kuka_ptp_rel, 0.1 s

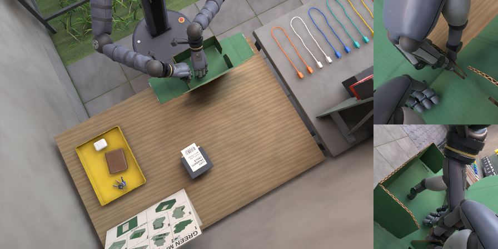R joints 40 32 -36 92 77 -73 -63, 557 -120 66, 26 9 -96, -2 100 9, 0, tips 13 39 124, 22 51 126, 3 52 125, -12 52 122, -28 49 109. L joints 35 5 -50 94 8 -83 39, 535 -41 17, 0 -1 -100, -97 25 -1, 53, tips 15 -12 124, 21 -80 125, 3 -81 125, -12 -81 122, -28 -83 109. Torso joints 675. Base. Camera 928 -303 1174, -14 7 -99, 48 88 0

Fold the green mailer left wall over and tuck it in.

R: PTP_REL {A1 -0.37, A2 -0.15, A3 -0.13, A4 -0.21, A5 -0.21, A6 0.39, A7 -0.29}
R: SET_index({index_x -0.4, index_y -0.7, index_z -1.5})
R: SET_little({little_x 0.6, little_y -1.1, little_z -0.1})
L: PTP_REL {A1 0.03, A2 -0.04, A3 0.00, A4 -0.09, A5 0.01, A6 0.03, A7 -0.01}
L: GRIP(38.2)
L: SET_middle({middle_x 1.1, middle_y 0.1, middle_z 0.0})
